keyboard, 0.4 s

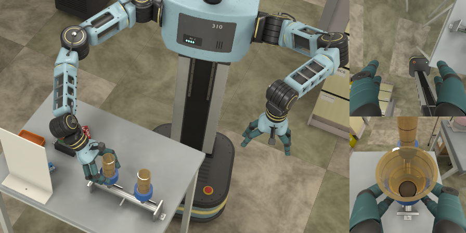R -107 1596 1026, 62 73 -28, -42 0 -91, 47, tips 19 -32 131, 19 31 131, -19 32 131, -19 -33 131. L 370 1395 1024, 0 100 0, -98 0 19, 112, tips 19 66 131, 19 -66 131, -19 -66 131, -19 66 131. Base. Camera 1720, 5 78 62, 100 -7 0

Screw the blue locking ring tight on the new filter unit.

R> d5 r5 w2 k2 e21 l3 x16 index 0 -1 -1 middle 0 -1 0 ring 0 1 0 L> a1
